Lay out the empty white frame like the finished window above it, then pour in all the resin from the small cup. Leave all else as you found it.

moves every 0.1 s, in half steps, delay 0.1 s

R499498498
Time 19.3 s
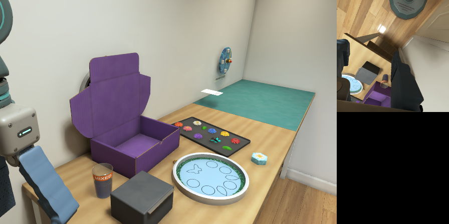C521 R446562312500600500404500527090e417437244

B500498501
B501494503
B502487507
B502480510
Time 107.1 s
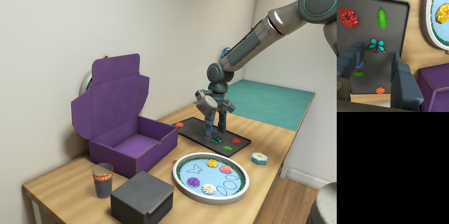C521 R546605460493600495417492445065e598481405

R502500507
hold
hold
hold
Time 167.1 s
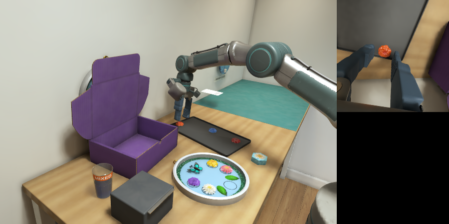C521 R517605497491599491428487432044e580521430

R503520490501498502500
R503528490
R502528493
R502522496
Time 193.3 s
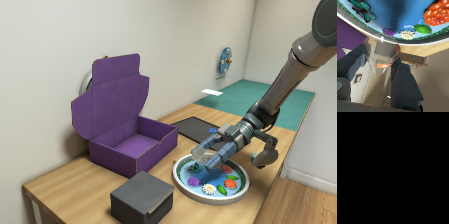C521 R531595390428549452555500417053e584491360

hold
hold
hold
hold
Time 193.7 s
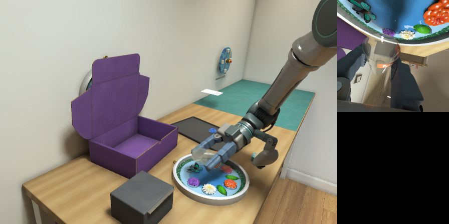C521 R531595390428549452555500417053e584491360

hold
hold
hold
hold
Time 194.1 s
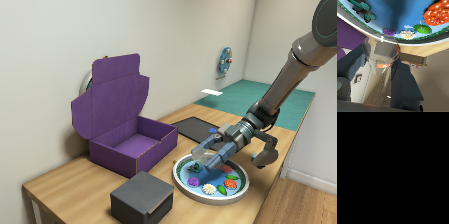C521 R531595390428549452555500417053e584491360

hold
hold
hold
hold
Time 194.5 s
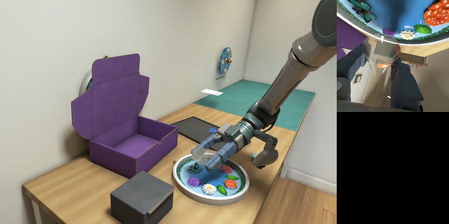C521 R531595390428549452555500417053e584491360

hold
hold
hold
hold
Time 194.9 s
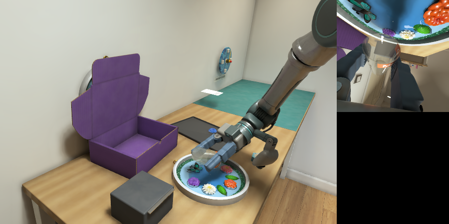C521 R531595390428549452555500417053e584491360

hold
hold
hold
hold
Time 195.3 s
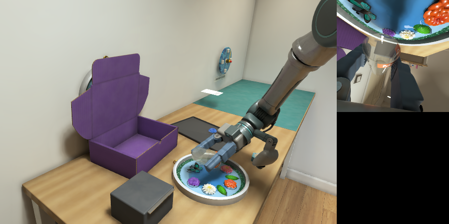C521 R531595390428549452555500417053e584491360

hold
hold
hold
hold
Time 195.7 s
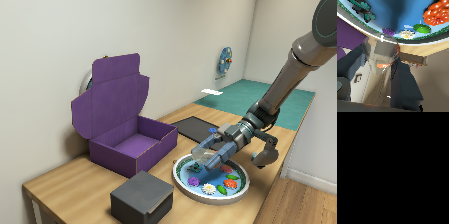C521 R531595390428549452555500417053e584491360

hold
hold
hold
hold
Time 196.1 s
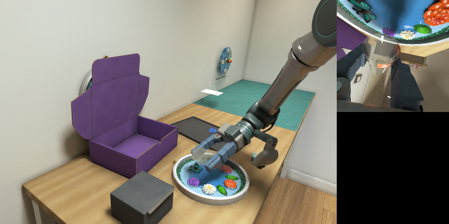C521 R531595390428549452555500417053e584491360

hold
hold
R501502496507500493500
R499508494514500483500
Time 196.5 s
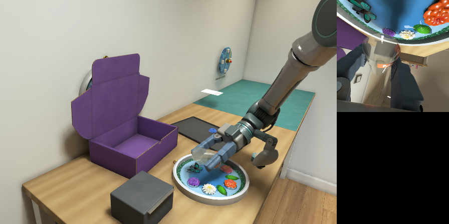C521 R531596390428550452555500417053e584491360

R495514492522500466500
R493524493530500453500
R494526494536498445500
R497522493537498443500
